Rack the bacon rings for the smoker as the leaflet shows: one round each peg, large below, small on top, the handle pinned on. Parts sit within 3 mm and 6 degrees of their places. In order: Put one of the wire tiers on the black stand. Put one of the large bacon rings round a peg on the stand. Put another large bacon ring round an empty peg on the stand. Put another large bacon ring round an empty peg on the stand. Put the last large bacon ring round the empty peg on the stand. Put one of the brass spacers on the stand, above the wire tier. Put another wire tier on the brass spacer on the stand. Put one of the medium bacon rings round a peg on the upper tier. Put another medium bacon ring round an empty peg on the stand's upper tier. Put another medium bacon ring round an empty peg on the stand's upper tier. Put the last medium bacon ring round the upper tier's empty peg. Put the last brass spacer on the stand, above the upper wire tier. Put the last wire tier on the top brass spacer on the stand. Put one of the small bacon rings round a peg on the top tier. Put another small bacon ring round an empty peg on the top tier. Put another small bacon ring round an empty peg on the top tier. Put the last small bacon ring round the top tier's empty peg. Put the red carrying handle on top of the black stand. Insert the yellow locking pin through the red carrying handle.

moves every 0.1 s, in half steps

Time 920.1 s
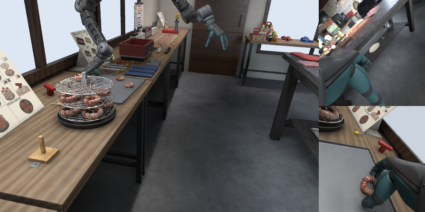C525 R407621576500600500417500445068t515505624i524588626m506588626r490540566e387519651 L594567626500600500415500552096t515512623i521394624m504394625r487393622e561528729

Rt500506500i499495500m500494500
Rt500512500i499489500m500488500
Ri500489500m500488500
Rt500511500i500489500m500488500
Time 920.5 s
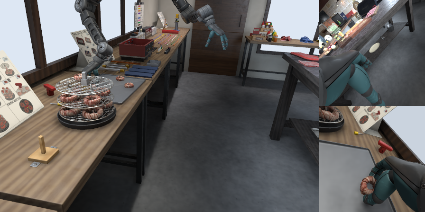C525 R407621576500600500417500445050t515514625i524579626m506578626r490540566e387519651 L594567626500600500415500552096t515512623i521394624m504394625r487393622e561528729

Rt501500500i500499500m500499500
Rt501507499i499498499m500499498r500500499
Rt501513498i499496499m500497498r500500497
Rt501515498i499494499m500495498
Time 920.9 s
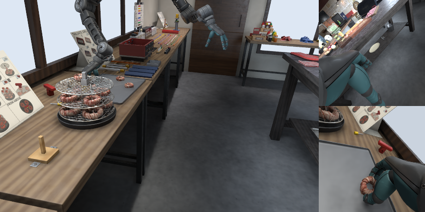C525 R407621576500600500417500445048t515515624i523579625m506577625r490540564e387519651 L594567626500600500415500552096t515512623i521394624m504394625r487393622e561528729

R500496500t501515498i500491499m500492499r500500497
R500474500m500491499r500500497e477480484
R501450497501502502500i499491499e465464480
R502426482r500500497e466462484
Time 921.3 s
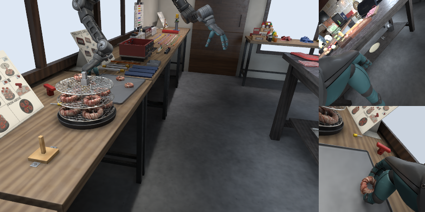C525 R407616576500600500416500445046t515516624i524577625m507576625r490540561e383515649 L594567626500600500415500552096t515512623i521394624m504394625r487393622e561528729

R512414466e474472486
R522418443r500501497e492498481
R528430422
R534438413
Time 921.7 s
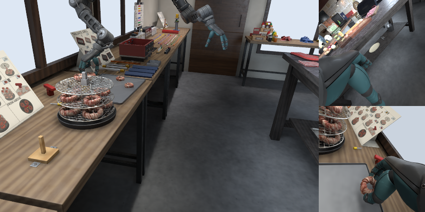C525 R411600565500600500416500446045t515516624i523577625m507575626r490541557e381514645 L594567626500600500415500552096t515512623i521394624m504394625r487393622e560528729

R533438412500498500500r500501499
R532440413
R533440412e513518425
R533442412r499501499e514514419
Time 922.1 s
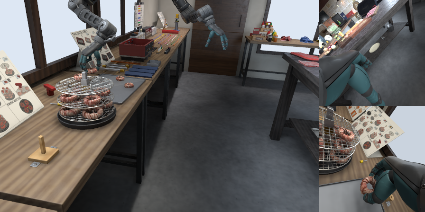C525 R418587547500600500416500445045t515516624i523577625m507575626r490542557e383518631 L594567626500600500415500552096t515512623i521394624m504394625r487393622e560528729

R532442410e519512416
R534446409e525512414
R534452406e531510411
R535458403e537506409
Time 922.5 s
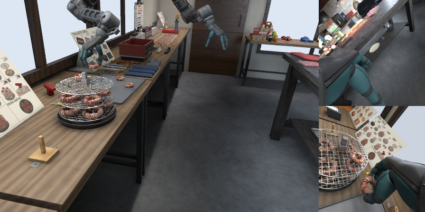C525 R425576528500600500416500445045t515516624i523577625m507575626r489543556e388520613 L594567626500600500415500552096t515512623i521394624m504394625r487393622e560528729

R534462402e541500409
R537466399e546494408
R537468399e548488409
R537470399
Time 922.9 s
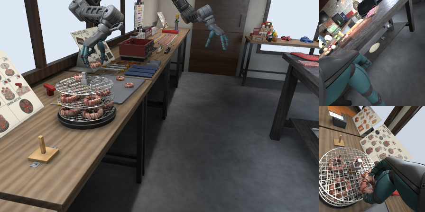C525 R432569508500600500416500446045t515516624i523577625m507575626r489543556e397519595 L594567626500600500415500552096t515512623i521394624m504394625r487393622e560528729

R535474399
R525486395
R514502393
R500522397
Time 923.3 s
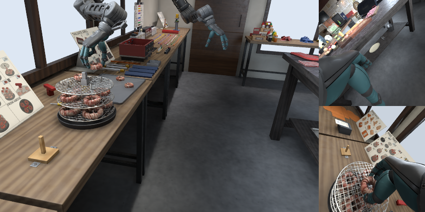C525 R437566486500600501416500446045t515516624i523577625m507575626r489543556e410515578 L594567626500600500415500552096t515512623i521394624m504394625r487393622e560528729

R491536408
R489544438
R494542468
R498530489498498501500
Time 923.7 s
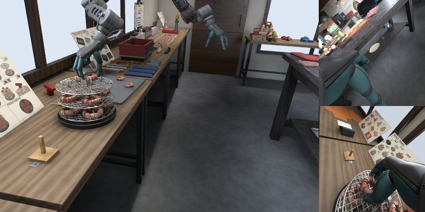C525 R435573472500600501416500446045t515516624i523577625m507575626r489543556e422513570 L594567626500600500415500552096t515512623i521394624m504394625r487393622e560528729

R501514497
hold
hold
hold
hold
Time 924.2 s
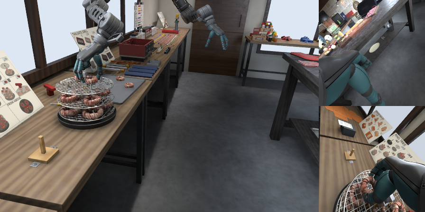C525 R435575472499600500416500445045t515516624i523577625m507575626r489543556e423513570 L594567626500600500415500552096t515512623i521394624m504394625r487393622e560528729

R498516501
R497532502
R497540502
R500532500
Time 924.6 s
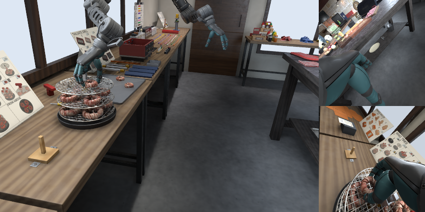C525 R435580472499600500416500445045t515516624i523577625m507575626r489543556e424514571 L594567626500600500415500552096t515512623i521394624m504394625r487393622e560528729

R500518500
hold
R500500500t500514498i500493499
hold
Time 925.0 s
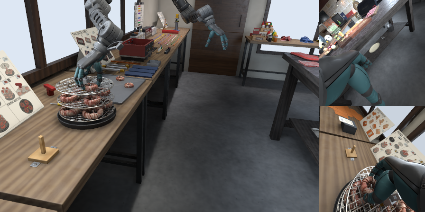C525 R435582472499600500416500445045t515516624i523577625m507575626r489543556e425515571 L594567626500600500415500552096t515512623i521394624m504394625r487393622e560528729

Rt500511499i500494500m500495499
R500502500t500504500i500498500m500498500
Rt501499500i499501500m500501500
Rt501497500i499503500m500503500
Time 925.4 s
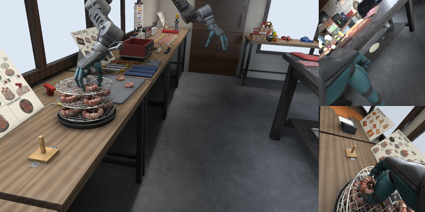C525 R435583472499600500416500445048t514514625i524578626m507576626r489543556e426515571 L594567626500600500415500552096t515512623i521394624m504394625r487393622e560528729

Rt501497500i499504500m500504500
Ri500503500
Ri500501500m500503500r500500501
R500496500t500495500i500505500m500507500r500499505
R500476500t500493500i500507500m500508500r501497506
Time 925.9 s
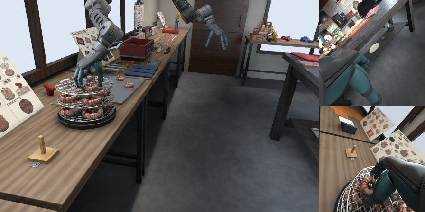C525 R435582472499600500416500445056t515511625i523582626m507582626r489542557e425515571 L594567626500600500415500552096t515512623i521394624m504394625r487393622e560528729

R500452504r501498507e471486500
R508434523t500497500r500499505e450488511
R520432549502498499500r500500504
R530446576502494499500
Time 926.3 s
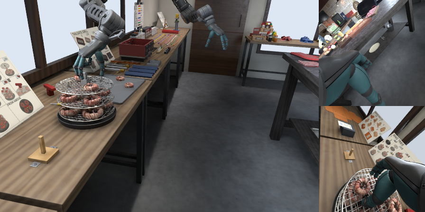C525 R437571477500600500417500445068t515505625i523588626m507588626r490540565e417513573 L594567626500600500415500552096t515512623i521394624m504394625r487393622e560528729

R538464592502494499500
R539482601502494499500
R539492604502494499500
R533504605503494501500e463520550
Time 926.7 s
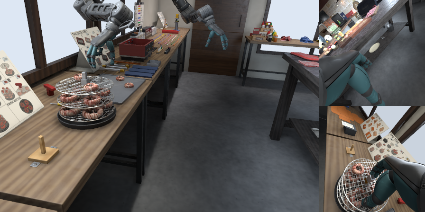C525 R445565496500600500419500441068t515505625i523588626m507588626r490540566e407517583 L594567626500600500415500552096t515512623i521394624m504394625r487393622e560528729

R526516607503494501500
R520530604502494499500
R514540603502494499500
R513548601500494500500e472516559
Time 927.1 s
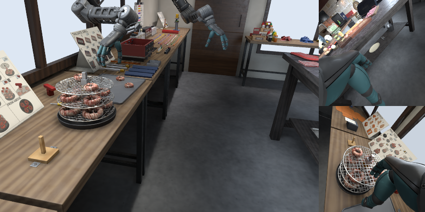C525 R449571518500600500422500437068t515505625i523588626m507588626r490540566e400522595 L594567626500600500415500552096t515512623i521394624m504394625r487393622e561528729

R512548599500494500500e474510555
R511550598502494499500e475508554
R511550598502494499500
R511550598500494500500
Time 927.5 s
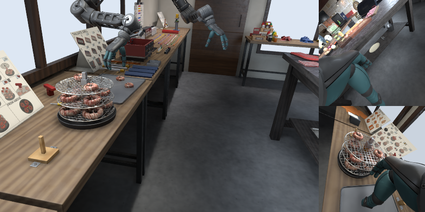C525 R452581538500600500425500434068t515505625i523588626m507588626r490540566e395524606 L594567626500600500415500552096t515512623i521394624m504394625r487393622e561528729

R511548598500494500500
R511548598502494499500e484502546
R511550598502494499500e487500542
R508550597500494500500e489502543
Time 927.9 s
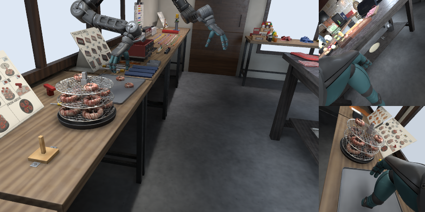C525 R454591558500600500428500430068t515505625i523588626m507588626r490540566e392525616 L594567626500600500415500552096t515512623i521394624m504394625r487393622e561528729

R511548598500494500500e495504544
R511548598500494500500e497504543
R511550598502494499500e500504540
R510552593502494499500e503508538
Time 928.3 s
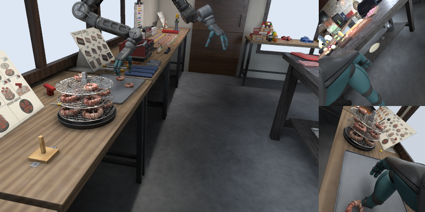C525 R456601579500600500431500427068t515505625i523588626m507588626r490540566e391525625 L594567626500600500415500552096t515512623i521394624m504394625r487393622e561528729

R509550584e507510536
R506548558500496500500
R502544529
R500528507
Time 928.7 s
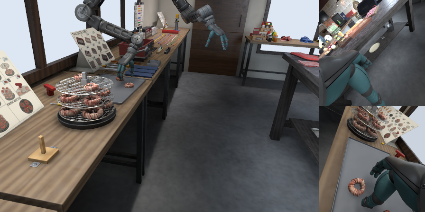C525 R457611591500600500434500425068t515505625i523588626m507588626r490540566e393528631 L594567626500600500415500552096t515512623i521394624m504394625r487393622e561528729

hold
hold
hold
R508508490
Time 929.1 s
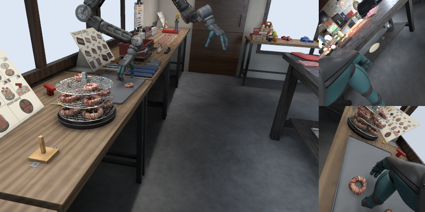C525 R458613591500600500434500425068t515505625i523588626m507588626r490540566e393528631 L594567626500600500415500552096t515512623i521394624m504394625r487393622e561528729

R517518482
R524526478
R520532480
R511532488
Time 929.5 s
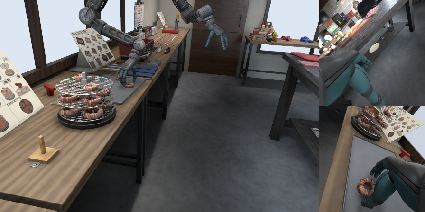C525 R461618587500600500434500425068t515505625i523588626m507588626r490540566e398532629 L594567626500600500415500552096t515512623i521394624m504394625r487393622e561528729

R504528495
R500516500
hold
hold
Rt500505500i501496500m500494500
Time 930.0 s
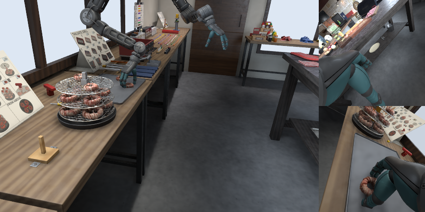C525 R462621587500600500434500425068t515505625i523588626m507588626r490540566e400533629 L594567626500600500415500552096t515512623i521394624m504394625r487393622e561528729

Rt500511500i501490500m500488500
Rt500511500i500490500m500488500
Rt500511500i500489500m500487500
Rt500499500i500495500m500498499
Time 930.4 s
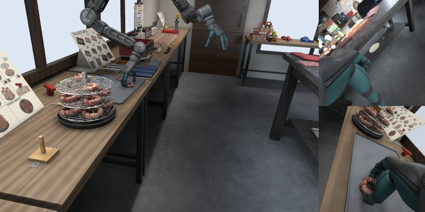C525 R462621587500600500434500425048t515513625i524576626m507577627r490540566e400533629 L594567626500600500415500552096t515512623i521394624m504394625r487393622e561528729

Rt500504499i500499499m500497498r500500499
Rt500511498i499499499m499495497r500500497
Rt500515498i499497499m499493498
R500496500t500513499r500500497
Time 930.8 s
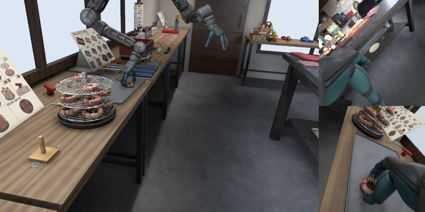C525 R462621587500600500434500425046t515515624i523576625m506578625r490540563e400533629 L594567626500600500415500552096t515512623i521394624m504394625r487393622e561528729

R500476500t500514498i500493499m500489498r500500497e493494493
R498450497e482486490
R489426483500494500500i500493499r500500497e466474484
R477416465500488500500t500514498r500501497e452460474
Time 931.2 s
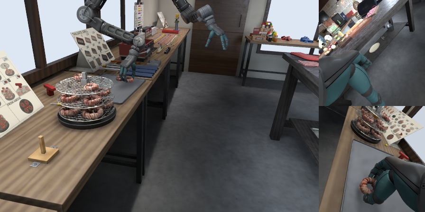C525 R460610585500600500435500424045t515515624i524574625m506576625r490540560e396530628 L594567626500600500415500552096t515512623i521394624m504394625r487393622e560528729

R460426442500480500500e442444459
R449442426500474500500e437432448
R442450418500470500500t500515498m500491498r500501498e436420446
R441450417500470500500e441412450
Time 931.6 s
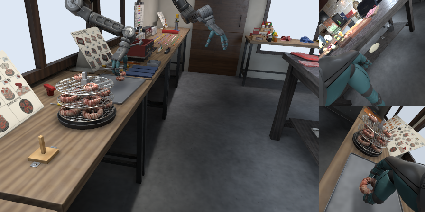C525 R450598570500600501451501413045t515515624i524573625m506576625r490542557e383516618 L594567626500600500415500552096t515512623i521394624m504394625r487393622e560528729

R443450416498470501500e447408456
R446450416498470501500r500501499e455418479
R444452417500470500500e463442520
R442452418500470500500e472464545
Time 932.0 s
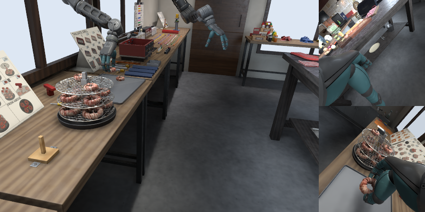C525 R439588553500600501471501404045t515515624i524573625m506576625r490543556e374500614 L594567626500600500415500552096t515512623i521394624m504394625r487393622e560528729

R441450417499470498500e478476550
R443448416497470499500e487488546
R441450417498470501500e493496538
R442452418498470501500e497498521
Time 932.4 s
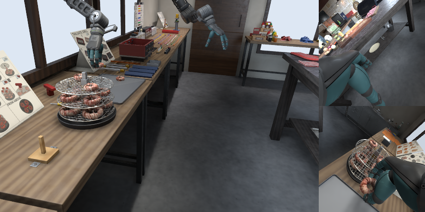C525 R427577536500600501492501400045t515515624i524573625m506576625r490543556e371497623 L594567626500600500415500552096t515512623i521394624m504394625r487393622e561528729

R441452417497470499500e498496504
R443452416500470500500e497492488
R446456413500468500500e499488469
R452462407498468501500e505494456
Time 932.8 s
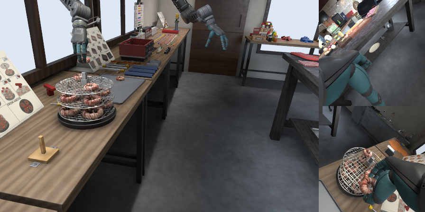C525 R416568518500600500514501401045t515515624i524573625m506576625r490543556e370495620 L594567626500600500415500552096t515512623i521394624m504394625r487393622e561528729

R460474402498466501500e518514443
R470486395500466500500e532534432
R482502392500464500500e550552420
R491514391499466498500e562546408
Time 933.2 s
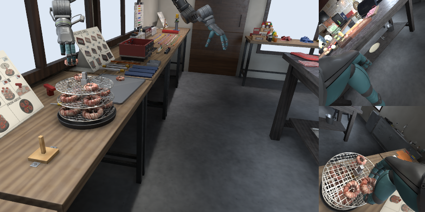C525 R410566496500600501537501407045t515515624i524573625m506576625r490543556e376500606 L594567626500600500415500552096t515512623i521394624m504394625r487393622e560528729

R499524396500466500500e566524395
R501526402498470501500e567504394
R499530429497478502500
R498534461497488502500
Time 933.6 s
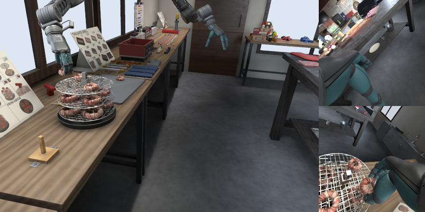C525 R410571478500600500554500416045t515515624i524573625m506576625r490543556e390503586 L594567626500600500415500552096t515512623i521394624m504394625r487393622e560528729

R497528488
hold
hold
hold
hold
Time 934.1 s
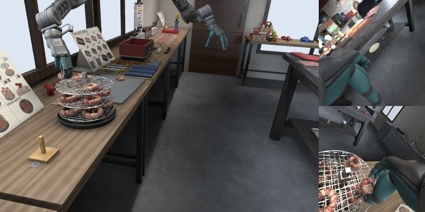C525 R410573478499600499554500416045t515515624i524573625m506576625r490543556e393504584 L594567626500600500415500552096t515512623i521394624m504394625r487393622e560528729

hold
R504520500
R511538498
R511546498502500499500
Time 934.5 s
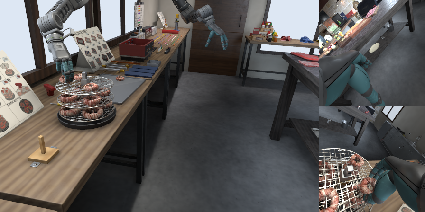C525 R411578477500600500554500416045t515515624i524573625m506576625r490543556e394506583 L594567626500600500415500552096t515512623i521394624m504394625r487393622e560528729

R504536500
R500522500
hold
hold
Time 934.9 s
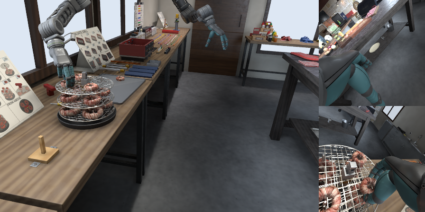C525 R411582477500600500554500416045t515515624i524573625m506576625r490543556e398508582 L594567626500600500415500552096t515512623i521394624m504394625r487393622e560528729

hold
R499500498
hold
R499498498
R499498498
